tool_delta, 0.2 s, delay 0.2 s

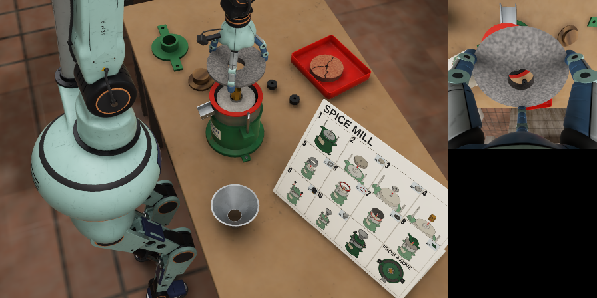R 36 1021 994, 0 100 1, 17 -1 99, 141, tips 0 -82 145, 67 38 147, -67 37 147. Base. Camera 1275, 0 82 58, 100 0 0

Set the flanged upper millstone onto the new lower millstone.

R493469542501500501485t500517505i470485504m530487504 B500500500
